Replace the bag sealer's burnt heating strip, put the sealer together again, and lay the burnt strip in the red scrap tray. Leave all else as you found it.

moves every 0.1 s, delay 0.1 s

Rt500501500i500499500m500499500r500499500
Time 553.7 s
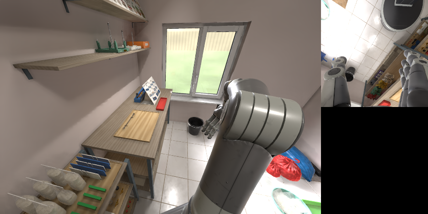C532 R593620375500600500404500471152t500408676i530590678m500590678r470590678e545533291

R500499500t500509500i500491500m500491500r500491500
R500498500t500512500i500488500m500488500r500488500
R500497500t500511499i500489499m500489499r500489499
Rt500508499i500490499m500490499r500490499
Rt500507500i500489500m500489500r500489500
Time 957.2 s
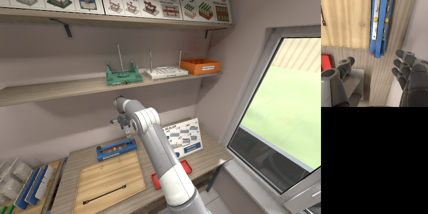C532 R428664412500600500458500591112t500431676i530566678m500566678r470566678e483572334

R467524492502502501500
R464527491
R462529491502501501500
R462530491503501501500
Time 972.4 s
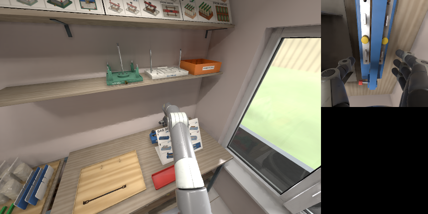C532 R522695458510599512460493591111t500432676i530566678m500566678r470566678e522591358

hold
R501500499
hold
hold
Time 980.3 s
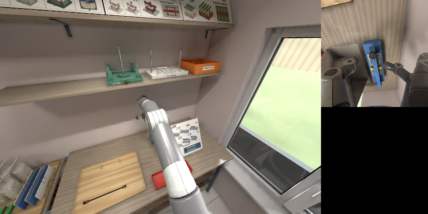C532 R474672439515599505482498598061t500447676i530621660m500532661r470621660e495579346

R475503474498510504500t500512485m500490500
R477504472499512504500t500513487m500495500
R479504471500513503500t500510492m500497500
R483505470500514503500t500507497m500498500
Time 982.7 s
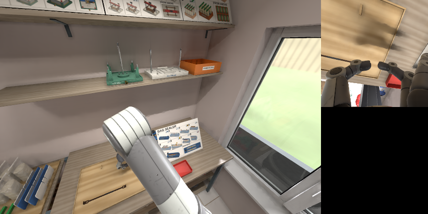C532 R443692359506600504581492558016t500479658i530624658m500518660r470625657e478550301

R495510471501509498500
R495510472501508498500
R495510473501508498500
R497513477501507498500
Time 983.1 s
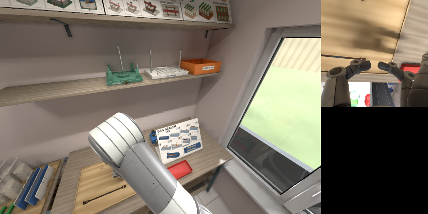C532 R441697346509599505588489546016t500479658i530625657m500518660r470625657e473551294

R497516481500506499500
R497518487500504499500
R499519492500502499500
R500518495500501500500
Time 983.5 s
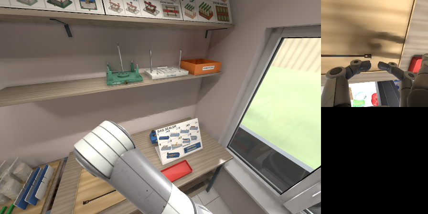C532 R439703337512599505592487537016t500479658i530625657m500518660r470625657e467554290

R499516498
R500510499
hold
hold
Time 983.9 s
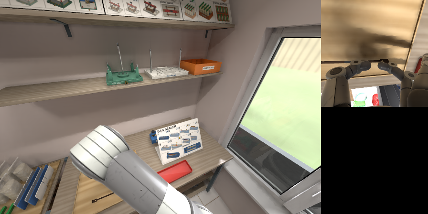C532 R439710336512599505592487537016t500479658i530625657m500518660r470625657e463558291

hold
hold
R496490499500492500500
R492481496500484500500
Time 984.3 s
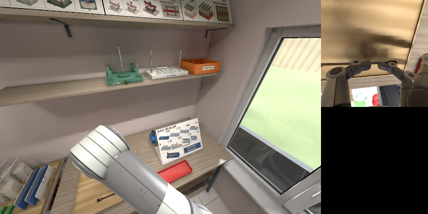C532 R439710336512599505591487538016t500479658i530625657m500518660r470625657e464557291

R489485493500477500500
R486495492500471500500
R484500493500469500500
R484500492500469500500
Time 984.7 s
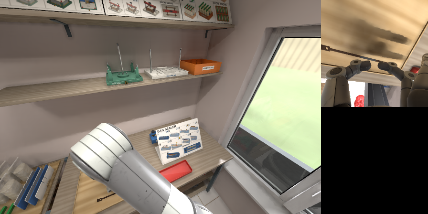C532 R434705334510599509574487566016t500479658i530625657m500518660r470625657e467554289

R485499492500469500500
R485500492500469500500
R485500493500469500500
R485500493500470500500
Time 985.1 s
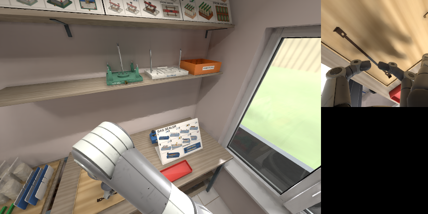C532 R427705330505599512534487593016t500479658i530625657m500518660r470625657e468553290

R485500492500470501500
R485500493500470501500
R485499493500469500500
R485499493500469500500
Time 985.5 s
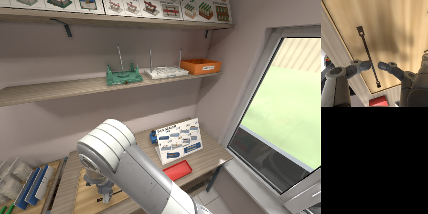C532 R420705327498599513487486598016t500479658i530625657m500518660r470625657e469553293

R485500493499470500500
R485500493499470500500
R485500493500469500500
R485500493500469500500
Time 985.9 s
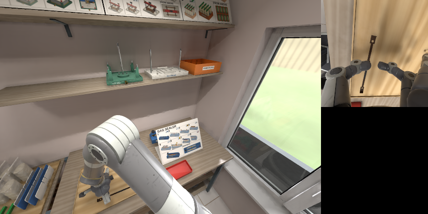C532 R413705323493599511442487581016t500479658i530625657m500518660r470625657e470554298

R485500493499470500500
R485500493499470501500
R484500494500470501500
R484500493500469500500e504510522
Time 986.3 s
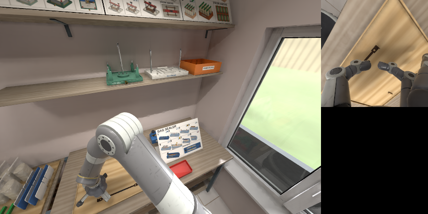C532 R406705320489599506411487544016t500479658i530625657m500518660r470625657e472557305

R484500493500469500500
R485500494499470500500
R485501493499470500500
R486504494500472501500
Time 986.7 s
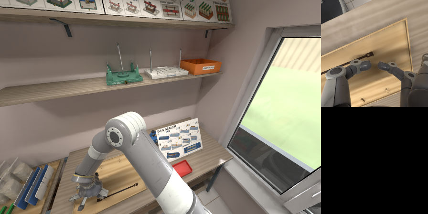C532 R398705317487599500401487497016t500479658i530625657m500518660r470625657e472562314

R489511495500480501500
R493516497500487500500
R497512499
hold
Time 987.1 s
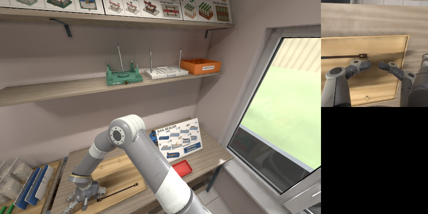C532 R393709315488599496407487465016t500479658i530625657m500518660r470625657e470569320

hold
R500500500500500500500
hold
hold
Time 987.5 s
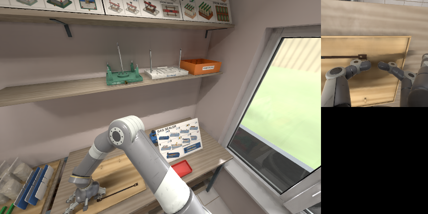C532 R393710315488599496408487464016t500479658i530625657m500518660r470625657e469570320

R506494500
R511490501
R511497501
R508505500
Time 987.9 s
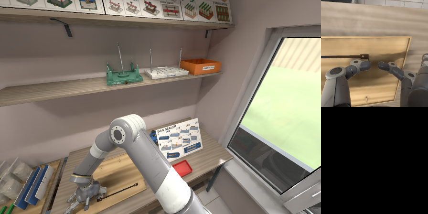C532 R396708315488599496408487464016t500479658i530625657m500518660r470625657e472567320

R504507500499500500500
hold
hold
R500499500
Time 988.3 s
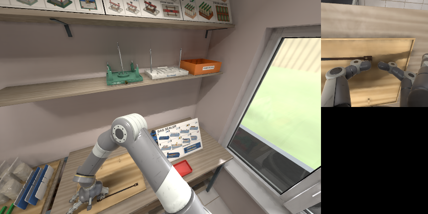C532 R398710315488599495408487464016t500479658i530625657m500518660r470625657e472568321

hold
hold
R501505501
R502510501501499500500
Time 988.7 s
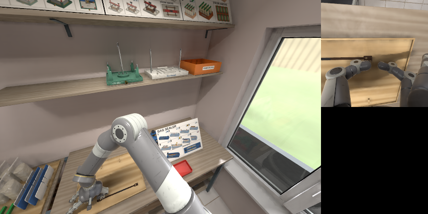C532 R398710315488599495408487464016t500479658i530625657m500518660r470625657e472568321

R501512501
R501511500500500500500
R500510500
R500509500
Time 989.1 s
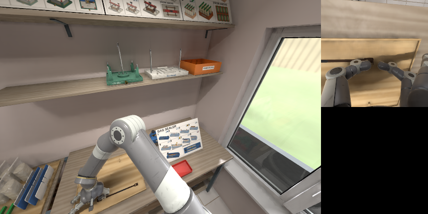C532 R398715315488599495408487463016t500479658i530625657m500518660r470625657e470570321

R500505500
R501502500
Rt500503500m500496500
Rt500504501m500495500
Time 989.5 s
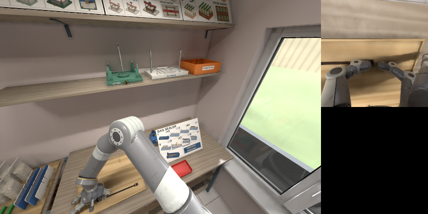C532 R398717315488599495408487463015t500480657i530625657m500518660r470625657e469572322

Rm500495500
Rt500503501m500495500
Rt500503501m500495500
Rt500503501m500495500
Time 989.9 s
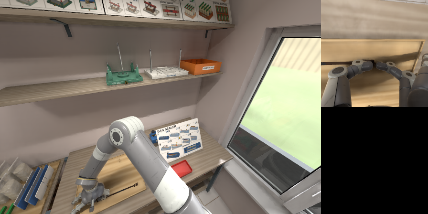C532 R398717315488599496408487463005t500484657i530625657m500513660r470625657e469572321

Rt500503501m500495500
Rt500504501m500501500
Rt500504500
Rt500500499i500499501m500497498
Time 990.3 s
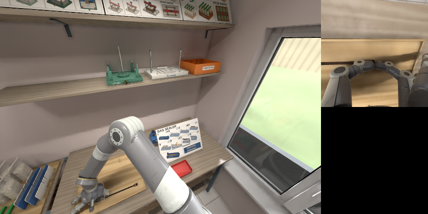C532 R398717315488599496408487463000t500488658i530625657m500510661r470625657e469572321

Rt500500499i500496504m500492497r500497503
Rt500501498i500493506m500488495r500493506
Rt500503498i500493506r500493506
Ri500492506r500492506
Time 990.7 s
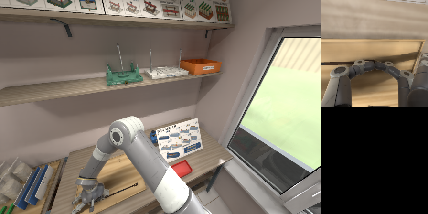C532 R398717315488599495408487463000t500488657i530622660m500508660r470622659e469572322

R500500500t500504498i500492506r500492506
R500494500i500492506r500492506
R500487500500500499500i500492505r500492505
R500480500501500497500i500492505r500492505
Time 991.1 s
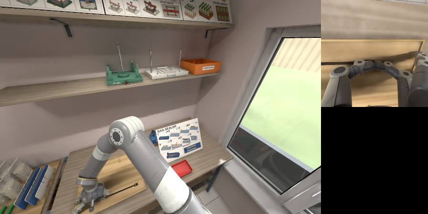C532 R398715315488599495408487463000t500488657i530611668m500508660r470611668e470570321

R499476499502500496500i500493504m500492496r500493504
R499476498502500495500i500493504r500492504
R500479500502500495500
R500488501i500495502r500494503
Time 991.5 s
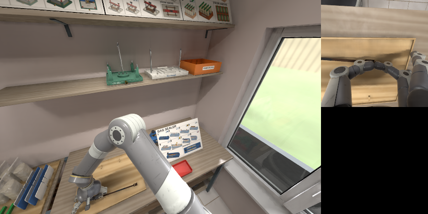C532 R398706315493600498407493463000t500488657i530603673m500508660r470603672e471566318

R499496500i500496502r500494503
hold
Ri500496502
R502497500
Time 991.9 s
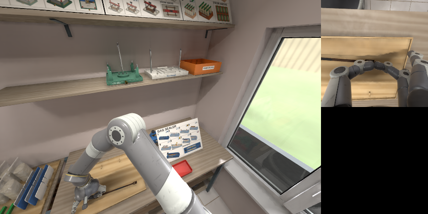C532 R398703315496600499407496463000t500488657i530598675m500508660r470595676e471565317

R508485502
R516475505
R532480510
R546492514499499499500
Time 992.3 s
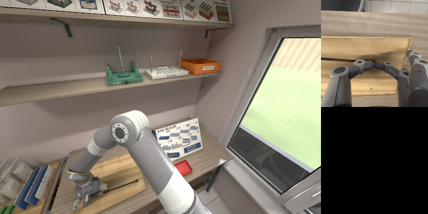C532 R402697316495600499407495463000t500488657i530595677m500508660r470595676e476560316

R551498515
R552499515
R553500515499500499500
R553500516
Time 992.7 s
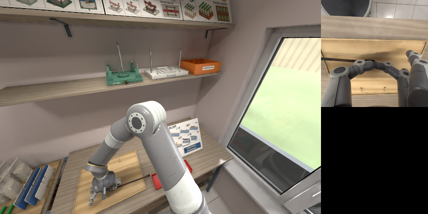C532 R423695322496600498408495462000t500488657i530595677m500508660r470595676e491551317

R552500516
R552500515499499498500
R553500515
R553501516
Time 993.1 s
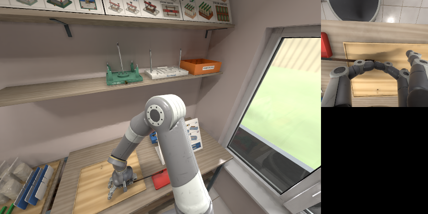C532 R447695330497600497408496461000t500488657i530595677m500508660r470595676e505546317

R552500516
R552500515
R552500515500499499500
R552501515499499498500e531497499
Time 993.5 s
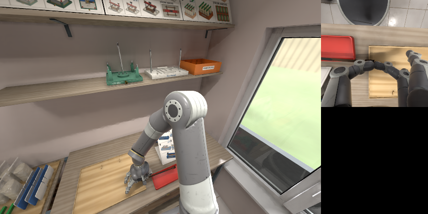C532 R470695337497600497408496461000t500488657i530595677m500508660r470595676e519542315

R550504515e528500502
R545509514
R528517508500500499500
R511523503
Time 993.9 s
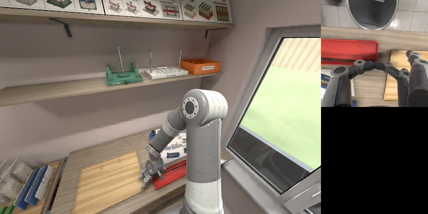C532 R492697343498600495408496460000t500488657i530595677m500508660r470595676e531542316

R501516501
hold
hold
hold
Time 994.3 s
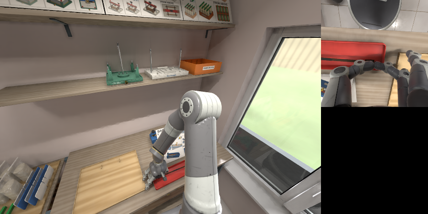C532 R495704344498600495408497460000t500488657i530595677m500508660r470595676e530545322

hold
R500500500
hold
R501503501500500501500
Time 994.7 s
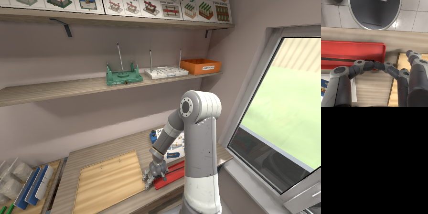C532 R495704344499600496408497460000t500488657i530595677m500508660r470595676e530545321

R502507503499499504500
R503511504498499506500
R503516502497500506500
R501518501497500506500
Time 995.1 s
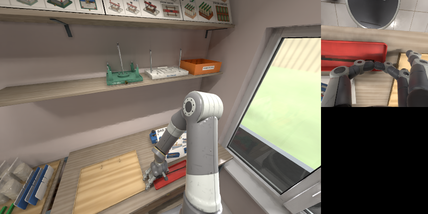C532 R496706345494600494409492459000t500488657i530595677m500508660r470595676e534548325

R500517501498500505500
R501513500498500504500t500502499m500496498
Rt500500501m500499500
Rt500498500m500501500
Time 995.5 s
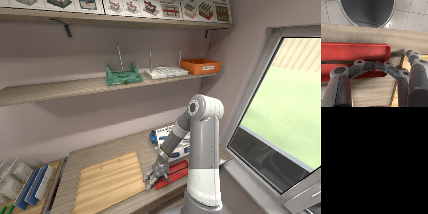C532 R496714345486599490410483460000t500488657i530595677m500508660r470595676e541555333

Rt500497500m500503500
R500500500t500496499m500504499
hold
Rt500499500i500511494m500504500r500511494
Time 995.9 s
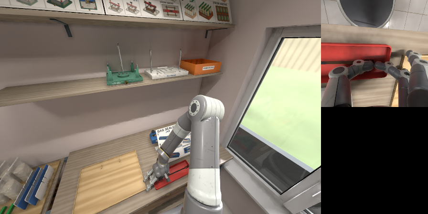C532 R496714345486598490410483460002t500485657i530595677m500510660r470595676e541556333

Ri500517491r500517491
Ri500517490r500520488
Ri500516489r500516489
Ri500512491r500513490
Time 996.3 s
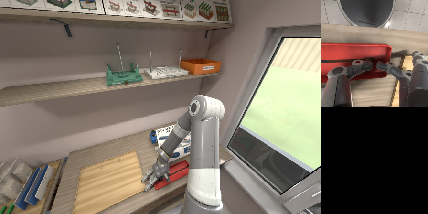C532 R496714345486598490410483460007t500484657i530611668m500514660r470613667e541556333

Ri500511491r500509493
Rr500505495
Rr500502498
Rr500501499
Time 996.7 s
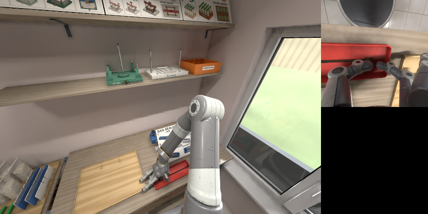C532 R496714345486598490410483460007t500484657i530623659m500514660r470624658e541556333

R500497500
R500492500r500505496
R500486500t500491501m500508500
R500482500t500483501m500516500r500502498
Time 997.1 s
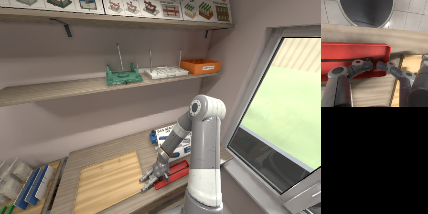C532 R496712345486598490410483460007t500484657i530624657m500514660r470623659e542554332

R500477500t500485500
R500470500
R500465500
R500464500t500498501
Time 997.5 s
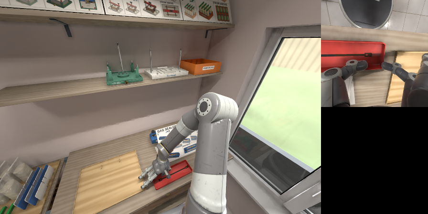C532 R496702345486599490410483460036t500469658i530624657m500529661r470625657e546548323

R500463500t500499501
R500463500
R500467500
R500472500
